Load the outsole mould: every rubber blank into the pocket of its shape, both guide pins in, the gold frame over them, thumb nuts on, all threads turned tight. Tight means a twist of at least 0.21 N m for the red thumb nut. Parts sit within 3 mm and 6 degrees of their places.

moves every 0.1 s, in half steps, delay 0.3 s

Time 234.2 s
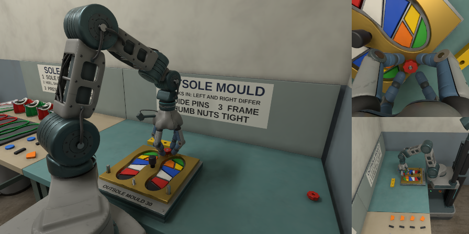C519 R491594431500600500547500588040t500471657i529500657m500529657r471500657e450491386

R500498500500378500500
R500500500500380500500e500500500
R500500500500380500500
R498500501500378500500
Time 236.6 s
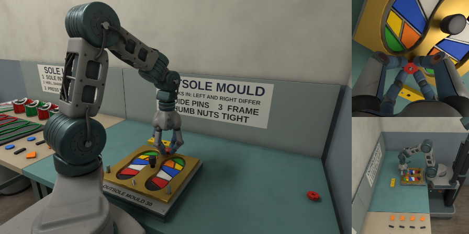C519 R491594431500600500426500568024t500479656i521500657m500522656r479500656e451490386

R501498502500620500500
R503498501500620500500
R503498501500622500500
R503498501500622500500
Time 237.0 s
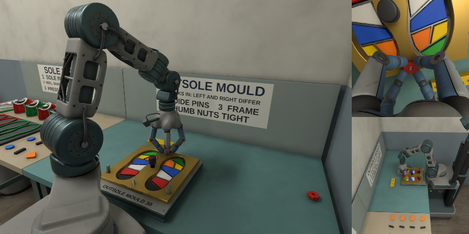C519 R491594431500600500507500600024t500479656i521500657m500522656r479500656e450490386

R503498501499622498500
R503498501499622498500
R503498501500622500500e494508501
R503498501500622500500
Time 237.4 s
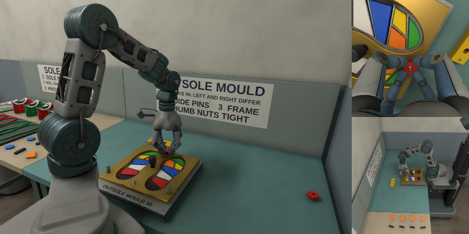C519 R491594431500600500582500557024t500479656i521500657m500522656r479500656e450491387

R503498501500622500500
R503498501500622500500
R502498499499622498500
R502498499499622498500
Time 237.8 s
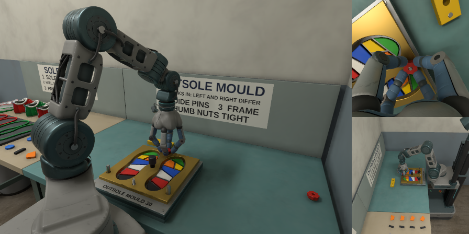C519 R491594432500600499596500471024t500479656i521500657m500522656r478500656e449492387

R502498499502624499500
R502498499502622499500
R502498499500606500500
R500498500500584500500
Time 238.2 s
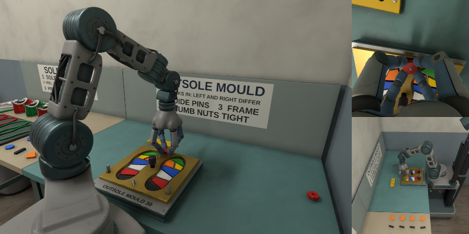C519 R491594432500600500538500408024t500479656i521500657m500522656r478500656e449492387

R500498500500552500500
Rt500510495i483500491r523500488
Rr525500487
hold
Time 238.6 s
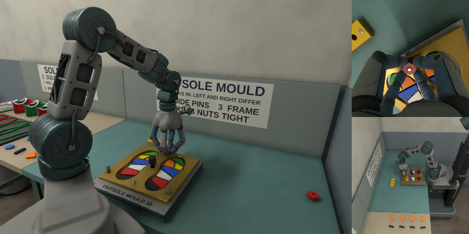C519 R492594431500600500472500404025t500478656i520500656m500522656r475500657e449492387

Rt500508497i487500494m499485493r519500491
Rt500503499i496500498m500495498r506500497
Rt500499500i501500500m500501500r499500500
Rt500497500i503500500m500503500r497500500
Rt500495500i504500500m500504500r495500500
Rt500493501i509500500m500506500r494500500
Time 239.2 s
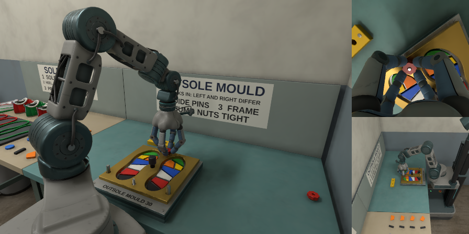C519 R492594431500600500467500406027t500478656i521500656m500523657r475500657e448492387

Ri509500500m500506500r496500500
Ri506500501
hold
R500494500t500499500
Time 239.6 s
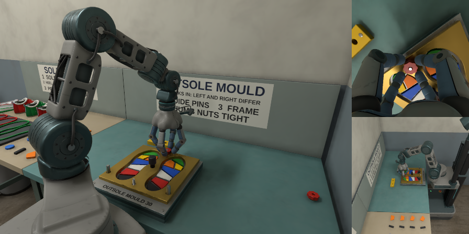C519 R491594432500600500467500406038t500471657i527500657m500529657r469500657e448492387

R500488500
R502482499
R504478498
R515476495500494500500
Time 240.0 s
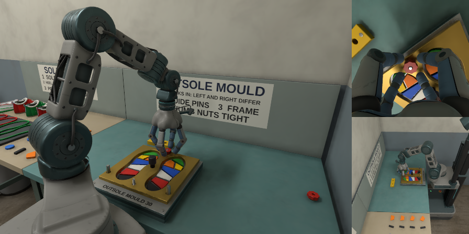C519 R491593432500600500467500406044t500469657i532500657m500532657r468500657e448492386

R535478490500484500500
R568486480498468501500
R595492472500454500500
R612496466500446500500e564514510
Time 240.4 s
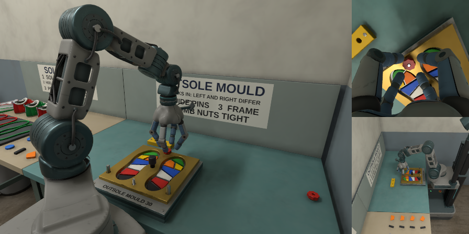C519 R493588431500600500471500404044t500469657i532500658m500532657r468500657e447491385

R617498462500444500500e571520511
R615500463500442500500e579518510
R618502464500442500500
R618502464500442500500
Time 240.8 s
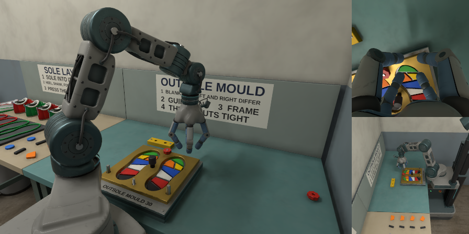C519 R514587425500600500504500400044t500469657i532500658m500532657r468500657e458493386

R618500464502442499500
R617500462501440497500
R619500461501438497500
R614500456500434500500
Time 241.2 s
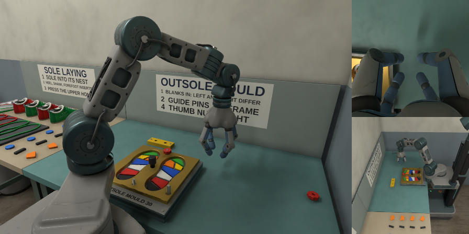C519 R539587417499600500545500411044t500469657i532500658m500532657r468500657e476497388

R609500450500428500500
R601500447502424499500
R591500445502422499500
R586500443502422499500e571530472
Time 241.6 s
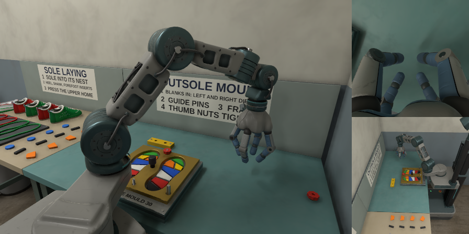C519 R564587408499600499581500442044t500469657i532500658m500532657r468500657e496502387

R584502444501422497500
R581508445499422498500
R581516445500424500500
R570536452500434500500
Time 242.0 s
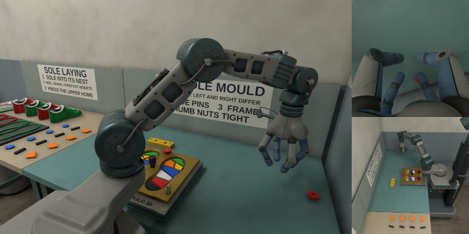C519 R584587396499600500600501495044t500469657i532500658m500532657r468500657e513508381

R555554462502446499500
R532556479501468497500
R514546491499486498500
R502526499
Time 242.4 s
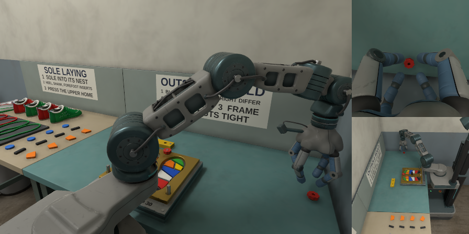C519 R600592385499600500589501545044t500469657i532500658m500532657r468500657e528515375

hold
hold
hold
R498512501500498500500t500504500i496500500m500496500r504500500
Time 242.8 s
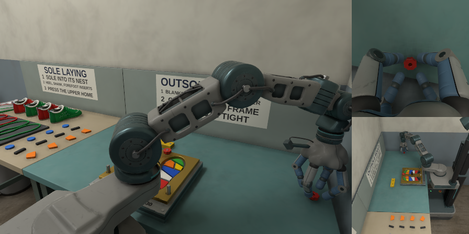C519 R603600383499600500584501555044t500469657i532500658m500532657r468500657e533520373

R496522502500496500500
R498524501500496500500
R498518501t500502499i495500498m500496499r504500499
R500510500t500504500i495500500m500497500r504500500
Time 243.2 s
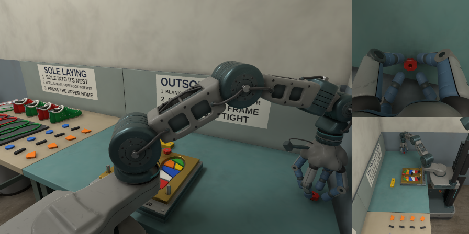C519 R602602383499600500583501556040t500471657i530500658m500530657r470500657e533520373

Rt500506500m500491500r504500500
Rt500503501i497500501m500492501r504500501
Rt500504500i496500500m500496500r504500500
Rt500499500i495500500m500502500r500500501
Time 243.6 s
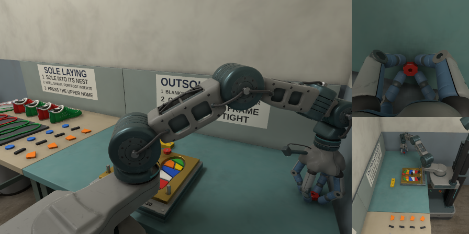C519 R602605384500600500582501557032t500475657i525500657m500526657r474500657e534521373

Rt500503499i496500498m500495498r504500498
Rt500507497i491500496m500488495r510500495
Rt500509496i488500494m500484493r514500493
Rt500507497i491500495m500489495r511500495
Rm500489495r510500496
Ri491500496
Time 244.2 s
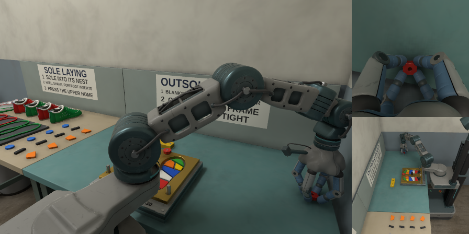C519 R602605384500600500582501557026t500477657i522500657m500522657r477500657e533521373

R500496500
R500480500
R497460499500498500500
R487436500502492499500
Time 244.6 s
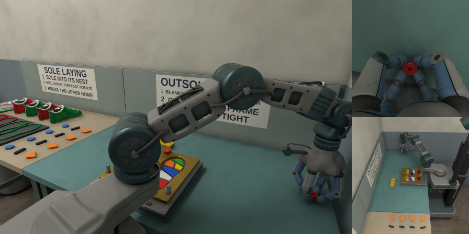C519 R602605384500600500582501557025t500478657i521500657m500521657r477500657e534521373

R470420501500482500500
R441426501500462500500e437446507
R413446503500446500500t500507497i490500496m500487495r512500495
R392468504500434500500t500508497i488500495m500486494r513500494
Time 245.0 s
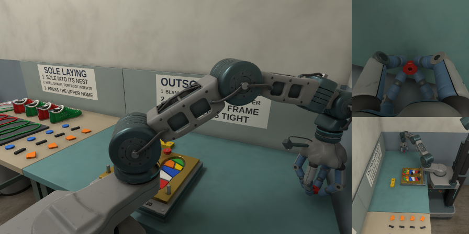C519 R601597383500600500581500559025t500478657i521500657m500521657r477500657e531517373

R383486503498426501500t500509496i487500494m500484493r515500493
R377498501499422503500
R376500502499422503500
R376500502498422501500
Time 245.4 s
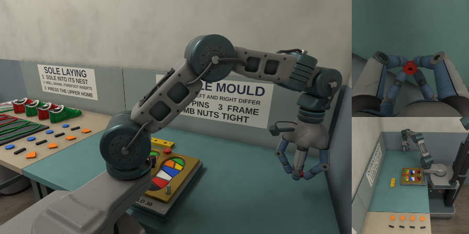C519 R584585384501600501555499584025t500478657i521500657m500521657r477500657e514504374

R376500502498422501500
R376500502499422503500
R376500502499422503500
R376500504498422501500
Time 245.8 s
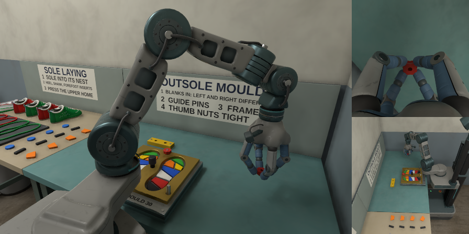C519 R558585384501600501500499600024t500478657i521500657m500521657r478500657e491494375

R376500504498422501500
R377500501499422503500
R377500501499422503500
R377500501498422501500
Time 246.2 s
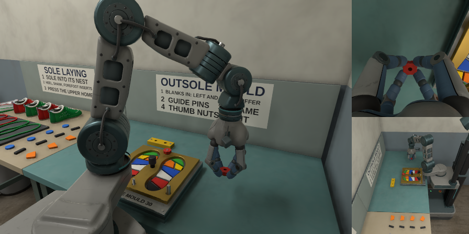C519 R532585385501600500446500584024t500478657i521500657m500521657r478500657e467488375

R376500504498422501500e384504483
R378500503499422503500e391500473
R377500501499424503500e397500457
R385504500498428501500e408500443
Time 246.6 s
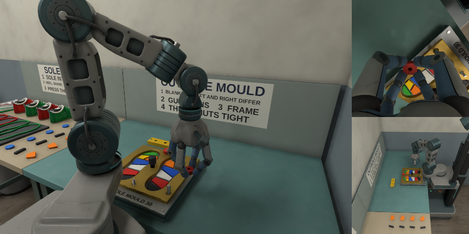C519 R505585385501600500408501540024t500478657i521500657m500521657r478500657e442487371

R397508501498434501500e429498436
R423514500499452503500e463496444
R454518501501470502500e491498460
R479514503500486500500e502498479
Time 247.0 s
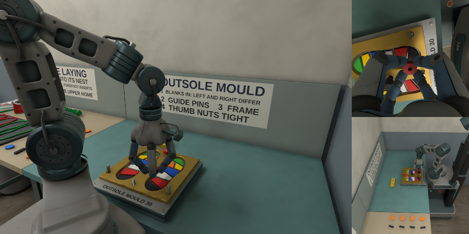C519 R480585385501600500401501485024t500478657i521500657m500521657r478500657e419487363

Re501500493
hold
hold
R499502498500530500500
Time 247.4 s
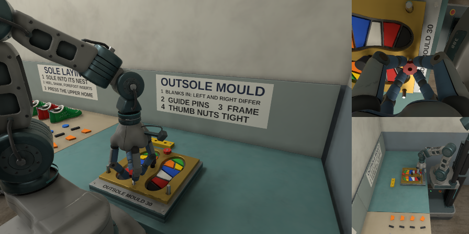C519 R468588386500600500408500461024t500478657i521500657m500521657r478500657e415487354

R499506498500558500500e504500500
R502508499500544500500
R502508499500516500500
R500510500
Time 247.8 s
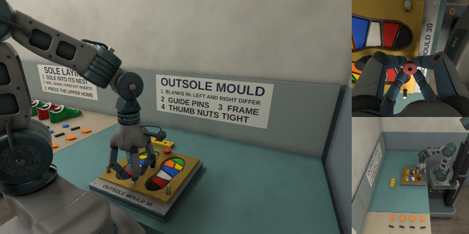C519 R468589385500600500405500468024t500478657i521500657m500521657r478500657e414487354

R500510500
R500506500
hold
R500500500
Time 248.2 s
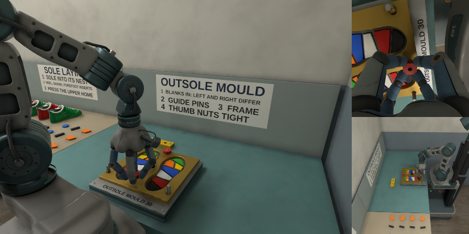C519 R468591385500600500401500488024t500478657i521500657m500521657r478500657e416487354

hold
hold
R500504500
R500510500m499484492
R500510500
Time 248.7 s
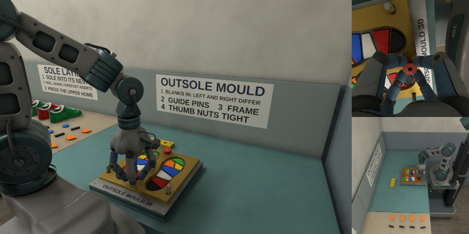C519 R468591385500600500401500488024t500478657i521500657m500521657r478500657e416487355

R500510500500506500500
R500506500500532500500
R500502500500562500500
R502502499500592500500e502500499
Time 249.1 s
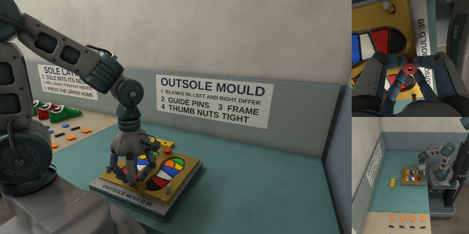C519 R468593385500600500401500488024t500478657i521500657m500521657r478500657e417487355

R502502499500612500500
R502500499500620500500e503500501
R503502501500622500500
R502500499500622500500e503500501
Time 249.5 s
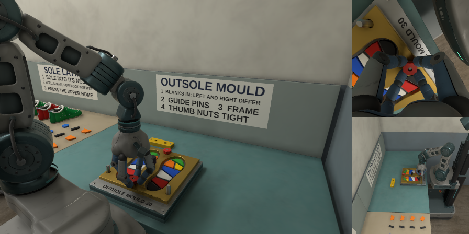C519 R468594385500600500408500539024t500478657i521500657m500521657r478500657e417487356

R502500499500622500500
R502502499500622500500e502500499
R502502499500622500500
R501500497500622500500e502500499
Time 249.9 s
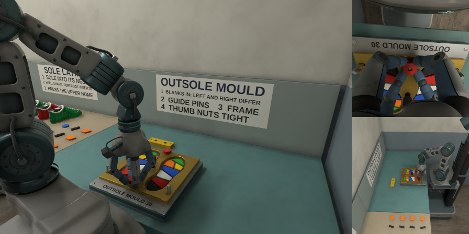C519 R468594386500600500473500596024t500478657i521500657m500521657r478500657e417487356

R502502499498622501500
R501502497500622500500e504500498
R501502497500622500500
R501500497500622500500e501502497
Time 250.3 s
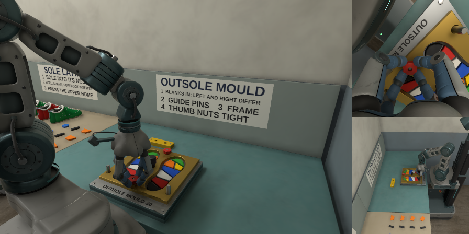C519 R468594386500600500558500581024t500478657i521500657m500521657r478500657e417487356

R501502497500622500500
R499500498500622500500e501500497
R499502498500622500500
R499502498500622500500e502500499
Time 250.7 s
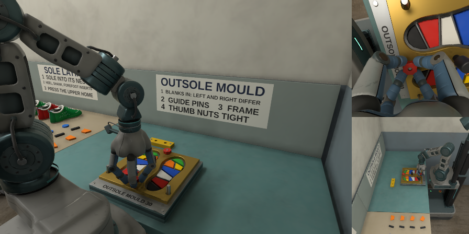C519 R468594386500600500600500505024t500478657i521500657m500521657r478500657e417487356

R499500498500622500500
R499500498500622500500e504500498
R500502500500622500500
R499502498500620500500e502500499
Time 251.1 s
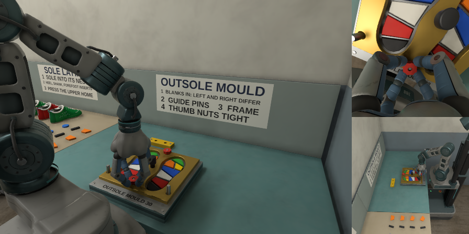C519 R468594385500600500566500425024t500478657i521500657m500521657r478500657e417487356

R500502500500618500500
R500500500500604500500
R500502500500582500500
R500502500500546500500
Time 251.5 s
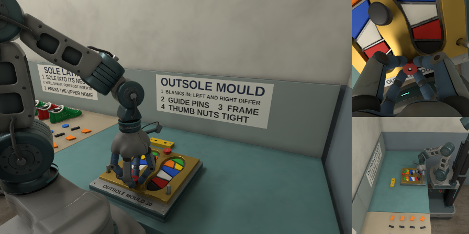C519 R468594385500600500483500401024t500478657i521500657m500521657r478500657e418487356

hold
hold
hold
Rt500505498i494500497m500492496r507500497
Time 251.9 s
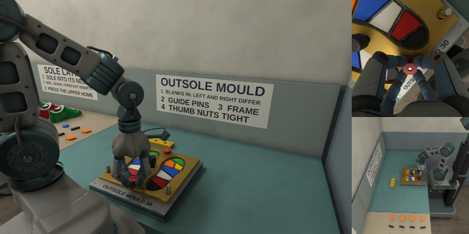C519 R468594385500600500438500421024t500478657i521500657m500521657r478500657e417487357

Rt500501500i499500500m500501500r501500500
Rt500498500i502500500m500502500r498500500
Rt500496500i504500500m500504500r496500500
Rt500494500i507500500m500507500r494500500
Rt500494500r494500500
R500498500500500500500t500497500m500504500r497500500
hold
R500500500500484500500e505500491
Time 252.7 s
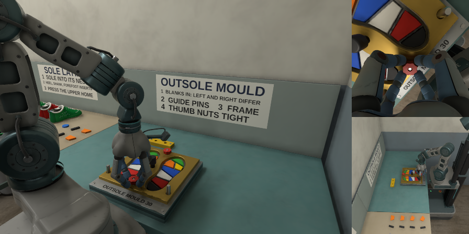C519 R468594385500600500438500421033t500474657i525500657m500526657r474500657e417487357

R500500500500454500500
R500500500500422500500
R501500502500396500500
R500500500500384500500
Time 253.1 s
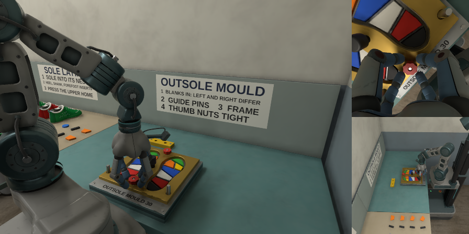C519 R468594385500600500442500419040t500471657i529500657m500530657r470500657e417487356

R501498497500380500500
R502500499500378500500e507502486
R501500502501378502500
R500498500501378502500
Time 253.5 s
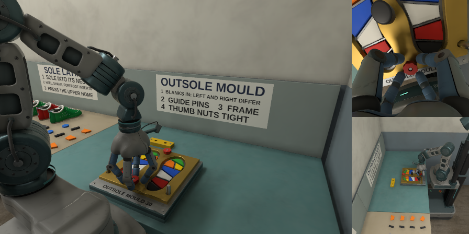C519 R468594385500600500508500400040t500471657i529500657m500530657r470500657e418487355

R500500500500380500500
R500500500500380500500
R500498500502378499500e498500501
R500500500500378500500
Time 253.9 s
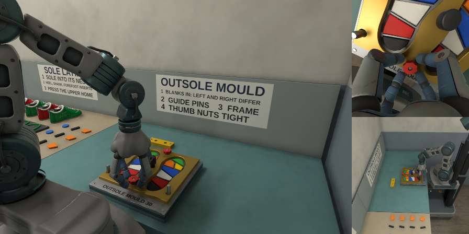C519 R468594385500600500583500444040t500471657i529500657m500530657r470500657e419487353

R500500500500378500500
R499500498500378500500e499500503
R500500500500380500500
R502500504500380500500
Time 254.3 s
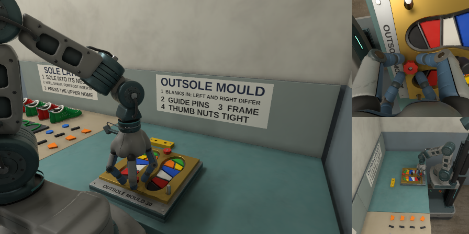C519 R468594386500600500595500530040t500471657i529500657m500530657r470500657e419487352

R502498499500378500500e501500502
R499498498500378500500
R498500501500378500500
R499500498500378500500e499500503
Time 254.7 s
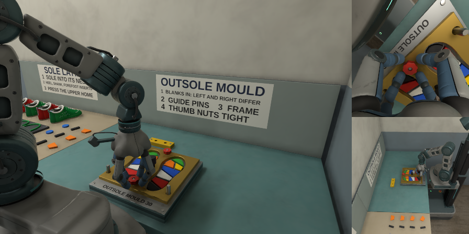C519 R468594386500600500536500593040t500471657i529500657m500530657r470500657e419487352

R502500499500380500500
R502500504500380500500e498500505
R499498498500378500500
R500500500500388500500
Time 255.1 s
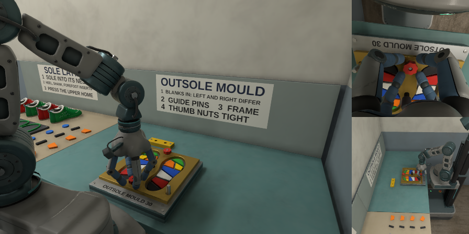C519 R468593385500600500449499586040t500471657i529500657m500530657r470500657e419487352

R500500500500406500500
R500500500500436500500t500511500i488500500m500488500r512500500
hold
R500500500502494499500t500503500i497500500m500497500r503500500
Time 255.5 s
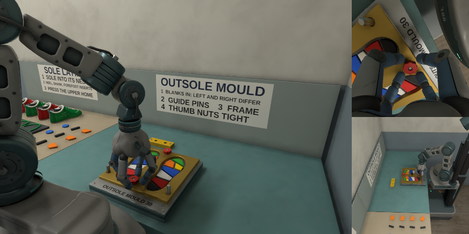C519 R468593385499600500401499516040t500471657i529500657m500530657r470500657e419487352

Rt500503497i494500496m500494496r507500496
Rt500509494i485500491m500485491r515500491
Rt500514493i479500488m500478488r522500488
R502498499499518498500m500480490
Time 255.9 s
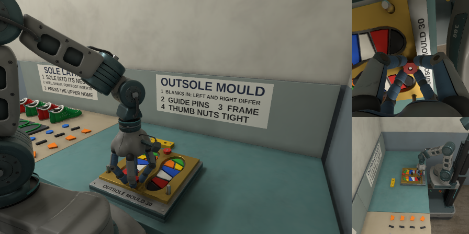C519 R468593385499600500401499488027t500477658i523500658m500523658r477500658e420487351

R502498499499546498500
R500498500500578500500i481500490
R502498499500604500500
R502498499500616500500
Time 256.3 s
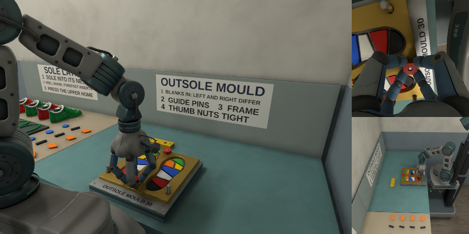C519 R468594385500600500400500492024t500478656i521500656m500521656r478500657e419487351

R502498499500620500500
R502498499500622500500
R502498499500622500500
R502498499500622500500
